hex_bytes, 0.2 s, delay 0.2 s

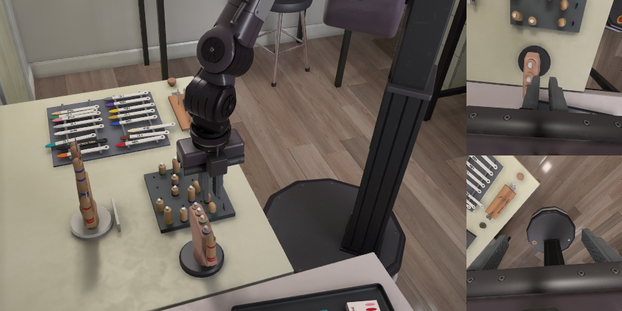R -33 483 1325, 0 100 0, 37 0 93, 110. L -21 677 675, 0 100 0, 94 0 35, 13. Base. Camera 1626, 2 66 75, 100 -3 0

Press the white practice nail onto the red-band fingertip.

8008008008008008000009FD89B90A800800800E27800800800
